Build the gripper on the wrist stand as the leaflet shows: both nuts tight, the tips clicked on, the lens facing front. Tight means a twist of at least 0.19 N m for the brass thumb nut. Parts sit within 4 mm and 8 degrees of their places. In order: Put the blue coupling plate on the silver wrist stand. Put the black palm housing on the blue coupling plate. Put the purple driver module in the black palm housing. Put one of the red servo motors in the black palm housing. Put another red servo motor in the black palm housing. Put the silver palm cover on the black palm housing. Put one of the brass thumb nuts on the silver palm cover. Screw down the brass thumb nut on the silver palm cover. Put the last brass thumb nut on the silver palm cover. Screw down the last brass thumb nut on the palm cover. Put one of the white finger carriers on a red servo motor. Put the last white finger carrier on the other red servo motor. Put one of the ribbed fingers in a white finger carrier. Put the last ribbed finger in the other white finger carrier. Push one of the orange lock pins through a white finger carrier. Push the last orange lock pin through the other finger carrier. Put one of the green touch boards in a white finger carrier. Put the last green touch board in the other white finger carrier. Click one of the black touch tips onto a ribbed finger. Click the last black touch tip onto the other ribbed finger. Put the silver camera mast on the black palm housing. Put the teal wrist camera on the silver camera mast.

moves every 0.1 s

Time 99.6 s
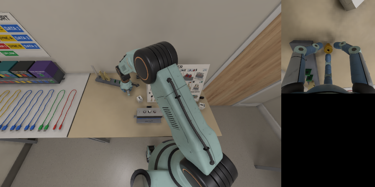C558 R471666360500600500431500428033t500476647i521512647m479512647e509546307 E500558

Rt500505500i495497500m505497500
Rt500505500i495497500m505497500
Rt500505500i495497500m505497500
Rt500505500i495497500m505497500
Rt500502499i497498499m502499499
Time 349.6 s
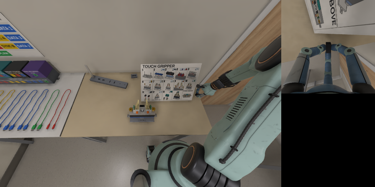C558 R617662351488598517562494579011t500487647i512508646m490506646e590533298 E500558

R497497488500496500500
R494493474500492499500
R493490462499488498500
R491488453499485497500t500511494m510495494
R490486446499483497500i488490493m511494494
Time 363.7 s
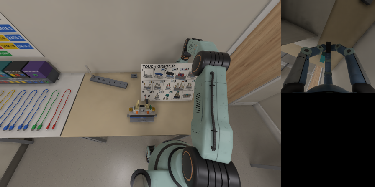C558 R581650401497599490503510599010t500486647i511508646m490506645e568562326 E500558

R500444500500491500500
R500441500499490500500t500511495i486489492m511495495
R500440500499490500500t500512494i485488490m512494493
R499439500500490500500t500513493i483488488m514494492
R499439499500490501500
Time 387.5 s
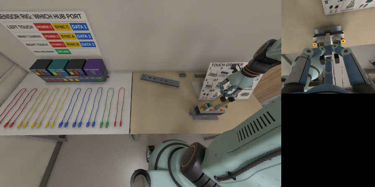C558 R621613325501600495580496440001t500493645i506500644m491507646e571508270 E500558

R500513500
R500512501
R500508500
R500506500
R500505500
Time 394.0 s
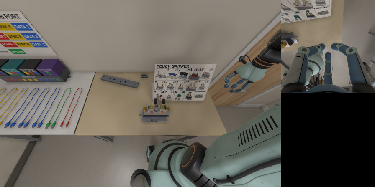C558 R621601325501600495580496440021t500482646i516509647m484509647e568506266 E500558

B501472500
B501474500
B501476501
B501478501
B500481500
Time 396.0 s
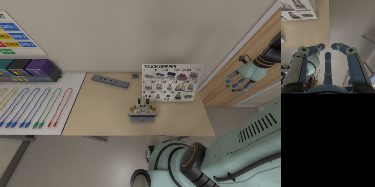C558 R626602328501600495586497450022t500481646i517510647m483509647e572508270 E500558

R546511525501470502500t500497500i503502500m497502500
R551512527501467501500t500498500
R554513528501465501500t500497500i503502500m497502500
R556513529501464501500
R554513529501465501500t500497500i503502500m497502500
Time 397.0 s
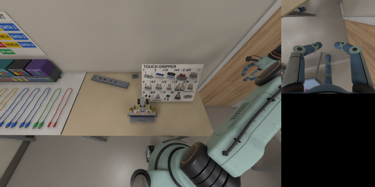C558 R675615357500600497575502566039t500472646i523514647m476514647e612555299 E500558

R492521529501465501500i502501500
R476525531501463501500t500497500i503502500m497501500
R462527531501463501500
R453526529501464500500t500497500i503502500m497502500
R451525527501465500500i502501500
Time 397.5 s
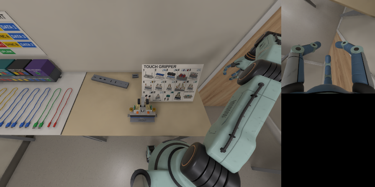C558 R661629373500600498517502599046t500469646i527516647m473515647e605560308 E500558

R451526527501465501500t500497500i503501500m497502500
R450527528501465501500
R450526528501465501500t500496500i503502500m497502499
R449526528500464501500
R451527527500465501500t500497500i503502500m497502500
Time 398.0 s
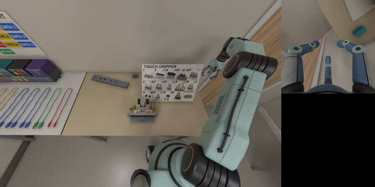C558 R634643388500600498453502588055t500464646i530518647m470518646e592559316 E500558

R450528528501465501500t500498500m498501500
R453526527501466501500t500497500i503501500m497501500
R456523525501469501500m498501500
R462521521501473501500t500498500i502501500m498501500
R471516516501479500500
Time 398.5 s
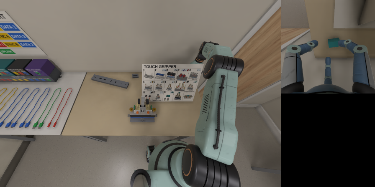C558 R609657402500600499411500545062t500461646i534519647m466519647e581568324 E500558

R481510511501487500500
R491505505501494500500
hold
hold
hold
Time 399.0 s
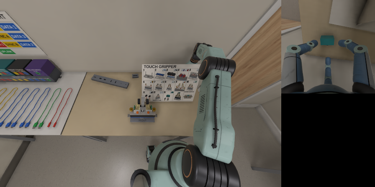C558 R604660405500600500406500533063t500460646i534520647m466520646e578570326 E500558

R502507501
R503514502499501501500
R502517502
R501515501
R500509500
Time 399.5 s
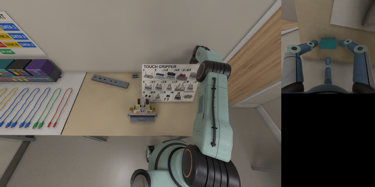C558 R604666405499600499406500534063t500460646i534520647m466520646e579577327 E500558

hold
hold
Rt500506500i494497500m505497500
Rt500512500i489494500m510494500
Rt500512500i489494500m510494500
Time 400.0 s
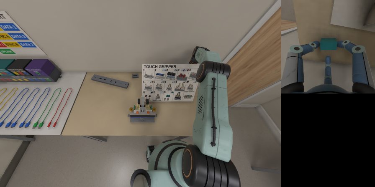C558 R605667405499600499406500534049t500468647i528517647m472516647e579577327 E500558

Rt500512500i489493500m510494500
Rt500499500i500499499m510494500
Rt500504498i494494497m503498498
Rt500508496i488490494m506497496
Rt500513495i485489493m508496494
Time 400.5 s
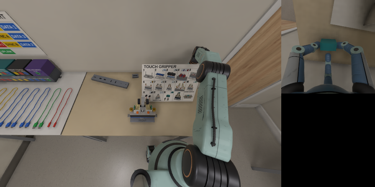C558 R605667405499600499406500534037t500470647i524517647m482510644e579577327 E500558

Ri486488494
Rt500513496i488486494m505497498
Ri490485495
Ri491484495m500500501
hold
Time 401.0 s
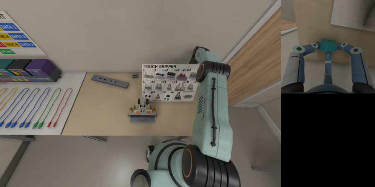C558 R605667405499600499406500534032t500471646i522519646m488507641e579577327 E500558

hold
R500498500
R500495500i491483494
R500492500
R500489500
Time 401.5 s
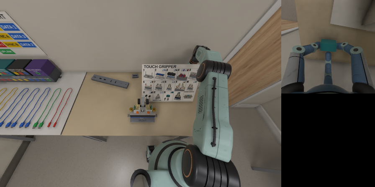C558 R605664405499600499406500534032t500471647i523518646m488507642e579576327 E500558

R500485500
R500484500
R500491500i491483495
R500497500
hold
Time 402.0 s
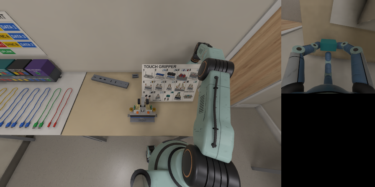C558 R605659405499600499406500534033t500471647i524517647m488507642e579573326 E500558

hold
R496487502
R492475504
R489466505
R488464504
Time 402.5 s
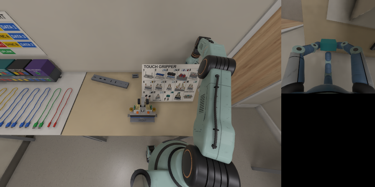C558 R601648407500600500406500534033t500471647i525517647m488507642e577569326 E500558

R485462504
R482462502i490483494
R479460500
R477458497
R473455492500502500500
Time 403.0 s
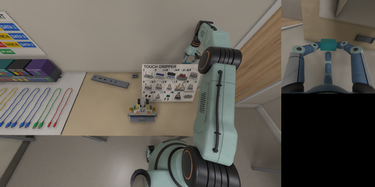C558 R590626407500600500406500534033t500471647i525516647m488507642e571558323 E500558

R470453488500507500500
R470453484500519500500
R472455482499531500500
R473458480499537500500
R472460477500539500500
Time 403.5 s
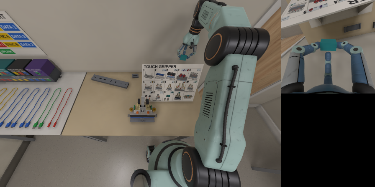C558 R574602397500600500433500574033t500471647i525516647m488507642e562537313 E500558

R471465474500538500500
R469471470499538500500
R468479466499537500500
R467484463500538500500
R466487461500538500500
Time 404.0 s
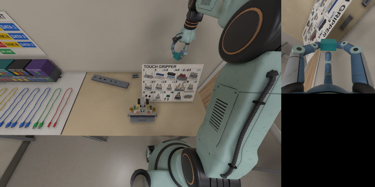C558 R557589379501600501498499600033t500471647i525516647m488507642e554519294 E500558

R465489460499538500500
R465493460499537501500
R464496460500538501500
R464500460500538500500
R465503460500538500500
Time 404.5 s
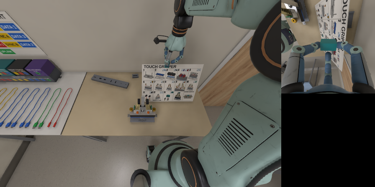C558 R538587357502600502564498577033t500471647i525516647m488507642e548507274 E500558

R465506460500538500500
R466509460500537501500
R466511461500537501500
R465512461500537501500
R465512460500538501500
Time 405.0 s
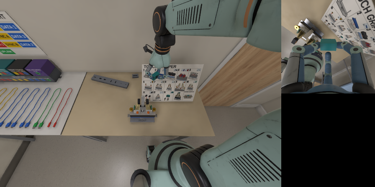C558 R519593336502600502598498518033t500471647i525516647m488507642e547503258 E500558

R466512461500537501500
R468512463500536500500
R471511467500532500500
R479513476500524501500
R487516485500516501500
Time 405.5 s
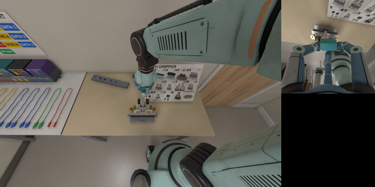C558 R504600319502600502593499463033t500471647i525516647m488507642e548502252 E500558

R493518492499508501500
R496518497
R499512499
hold
hold
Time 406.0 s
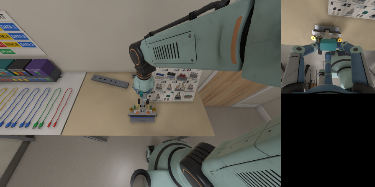C558 R503606317502600501591499459033t500471647i525516647m488507642e546502254 E500558

R500500500
hold
R499504500500501499500
R498507500499502498500
R498506500
R499503500
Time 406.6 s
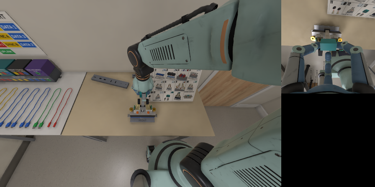C558 R502608317503600500590497457033t500471647i525516647m488507642e545502256 E500558

R500502499
R501503499
R500504500
R500505501
hold
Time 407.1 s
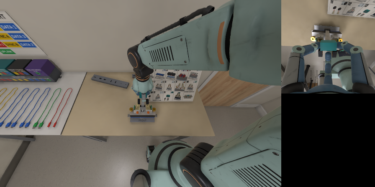C558 R502609317503600500590497457033t500471646i526516647m488507642e544503256 E500558

hold
hold
R500502498
R500502497
R501503496
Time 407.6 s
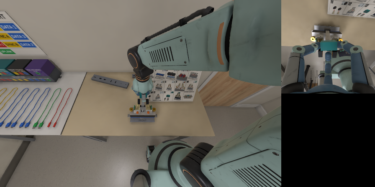C558 R502609317503600500590497457032t500472646i527515647m488507642e545502256 E500558

R501503496t499511496i487486493
R500503496
R500503496
hold
hold
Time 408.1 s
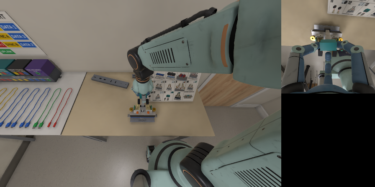C558 R502609316503600501590497457034t500470646i527515646m488507642e545502255 E500558

hold
R500502499
R500500500
R500497500
R500495500500501500500
R500493499503502501500
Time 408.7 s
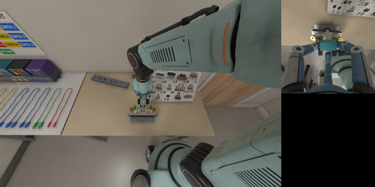C558 R502608316503600500590497457034t500470646i527515647m488507642e545502255 E500558

R500492498506502501500
R500491497507503501500
R500492497507503501500
R500495499505502501500i486486494
hold
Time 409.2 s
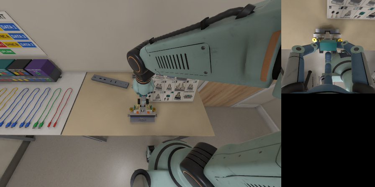C558 R502604315502599512588504453034t500470646i526516647m488507642e550501248 E500558

hold
R500505502501499500500
R500509504502499501500
R500510503
R500508502
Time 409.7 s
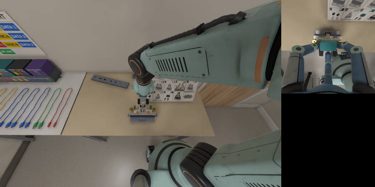C558 R502607316500599513588506453033t500470646i525516647m488507642e549501249 E500558

hold
hold
hold
R501501500502498501500
R501501500503498502500
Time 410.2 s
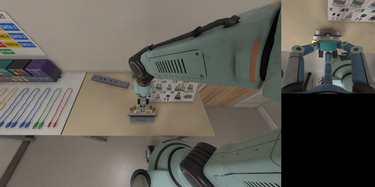C558 R502608316500599514589507455033t500470646i525516647m488507642e549501249 E500558

R501501499502499501500
R500501500
R499502500
R500502500i488484494
R500502500
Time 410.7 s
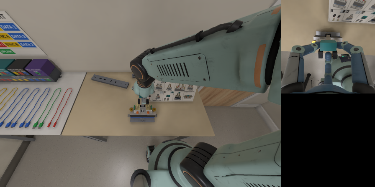C558 R502609316499599516589508456033t500470646i525516647m488507642e550501249 E500558

R500502500
R500502500
R500502500
R500502500
hold
